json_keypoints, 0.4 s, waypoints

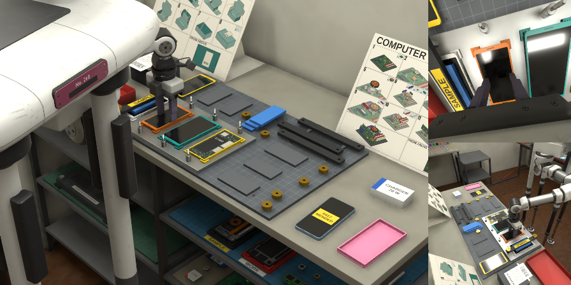R 687 109 895, 1 0 -100, -28 -96 0, 43. Base. Camera -774 -891 1929, 73 42 -54, 49 -87 -2
{"arm": {"points": [685.9, 108.6, 1014.7, 695.8, 138.6, 894.7, 678.0, 78.6, 894.6]}, "base": [0.0, 0.0, 0.000]}

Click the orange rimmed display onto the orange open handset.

{"arm": {"points": [686.7, 109.2, 1027.4, 696.0, 138.1, 907.5, 679.3, 80.4, 907.4]}, "base": [-0.1, 0.1, 0.000]}
